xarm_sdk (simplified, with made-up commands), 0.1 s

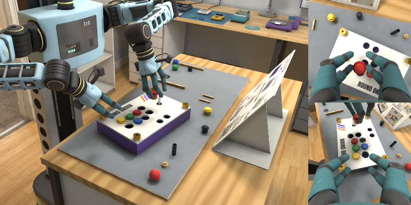R 455 -168 149, 16 68 -71, 97 -23 0, 44, tips 18 -30 131, 19 30 131, -19 30 131, -19 -30 131. L 504 25 147, 31 14 -94, 36 -93 -1, 26, tips 19 21 131, 19 -21 131, -19 -23 131, -19 23 131. Base. Camera 1082 -743 679, -52 68 -52, 78 63 3
right.set_servo_cartesian([454.6, -167.8, 149.4, 179.8, -44.4, 76.8])
right.set_gripper_position(335)
right.move_thumb(18.5, -30.2, 131.0)
right.move_index(18.6, 30.0, 131.3)
right.move_middle(-18.6, 29.6, 130.8)
right.move_ring(-18.6, -29.7, 131.4)
left.set_servo_cartesian([504.5, 24.6, 146.6, -179.2, -20.0, 20.9])
left.set_gripper_position(199)
left.move_thumb(18.6, 21.4, 130.9)
left.move_index(18.6, -20.9, 130.5)
left.move_middle(-18.6, -22.6, 131.2)
left.move_ring(-18.6, 22.6, 131.1)
base.move(0.0, 0.0, 0.0)

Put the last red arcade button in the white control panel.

right.set_servo_cartesian([454.5, -167.3, 149.4, 179.7, -44.4, 76.8])
right.set_gripper_position(332)
right.move_index(18.6, 30.2, 131.2)
right.move_ring(-18.6, -29.1, 130.8)
left.set_servo_cartesian([503.6, 4.4, 121.3, -179.9, -20.1, 20.9])
left.set_gripper_position(203)
left.move_thumb(18.6, 22.1, 130.6)
left.move_index(18.6, -21.2, 130.7)
left.move_middle(-18.6, -13.9, 129.1)
left.move_ring(-18.6, 14.1, 129.1)
